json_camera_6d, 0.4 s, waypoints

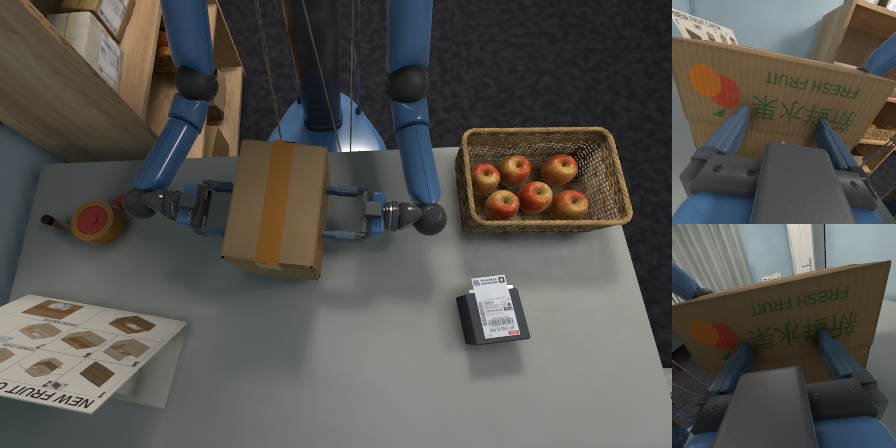R -227 -32 798, 100 8 -5, -9 96 -27, 94. L -15 -26 788, -100 -6 5, 8 -96 28, 94. Base. Camera 879, -3 -30 -95
{"right": {"position": [-0.227, -0.032, 0.798], "rotation": [-0.026, -0.271, -0.962, -0.086, 0.960, -0.268], "gripper": 0.094}, "left": {"position": [-0.015, -0.026, 0.788], "rotation": [-0.034, -0.283, -0.959, 0.077, -0.957, 0.280], "gripper": 0.094}, "base": [0.000, 0.000, 0.000]}

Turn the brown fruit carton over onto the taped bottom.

{"right": {"position": [-0.224, -0.046, 0.760], "rotation": [-0.050, 0.055, -0.997, -0.045, 0.997, 0.057], "gripper": 0.094}, "left": {"position": [-0.020, -0.037, 0.749], "rotation": [-0.050, 0.049, -0.998, 0.049, -0.997, -0.052], "gripper": 0.094}, "base": [0.000, 0.000, 0.000]}
